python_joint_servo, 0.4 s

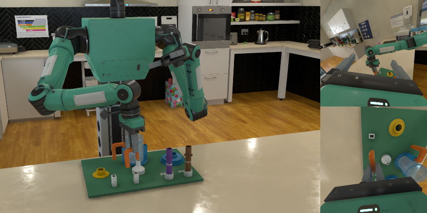R joints 59 22 -58 81 -120 98 128, 666 -115 1021, 2 7 -100, -99 -16 -3, 13. L joints 21 15 -10 139 -122 68 -34, 489 59 1297, 52 -85 -7, -78 -45 -43, 110. Torso joints 787. Base. Camera 1792 -449 1515, -90 34 -28, 36 93 0
right.servo_j([1.032, 0.389, -1.013, 1.419, -2.090, 1.719, 2.242])
right.gripper.move(0.013)
left.servo_j([0.370, 0.255, -0.180, 2.431, -2.124, 1.185, -0.595])
left.gripper.move(0.110)
torso.move(0.787)
base.move(0.000, 0.000, 0.000)

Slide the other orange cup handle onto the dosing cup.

right.servo_j([1.092, 0.398, -1.100, 1.532, -2.006, 1.746, 1.745])
right.gripper.move(0.000)
